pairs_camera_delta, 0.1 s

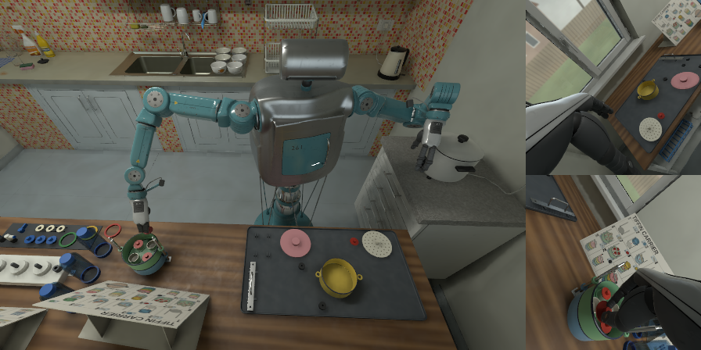R -459 211 932, -15 72 68, 24 69 -68, 2, tips 15 34 124, 16 57 125, 7 45 66. L 555 -65 850, 1 67 74, 24 -72 65, 96, tips 15 12 123, 21 -106 124, 4 -106 125. Base. Camera 991, 0 -67 -74

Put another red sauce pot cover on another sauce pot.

R: position x=-39 y=+19 z=-23 rotation rx=-0.2 ry=+1.4 rz=+2.2 grip=-1 thumb thumb_x=+1 thumb_y=+9 thumb_z=-3 index index_x=+1 index_y=-8 index_z=-3 middle middle_x=+0 middle_y=+0 middle_z=-2 | L: position x=+0 y=+0 z=+0
